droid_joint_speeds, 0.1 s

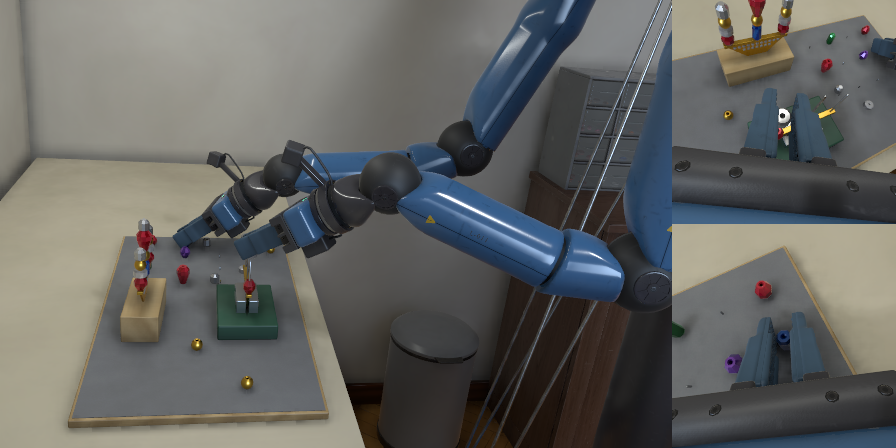R joints -6 17 67 -16 -34 -159, 708 -185 31, 78 -8 -62, -10 -100 0, 17. L joints -9 -6 115 12 -54 166, 559 100 150, 77 -30 -56, -36 -93 0, 16. Torso joints 690. Camera 474 943 514, -3 -93 -36, -100 0 9

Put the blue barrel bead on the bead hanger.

[-0.01, 0.02, -0.03, -0.01, 0.01, 0.01, 1.00, -0.02, -0.01, -0.12, 0.00, 0.12, -0.01, 1.00, 0.000]
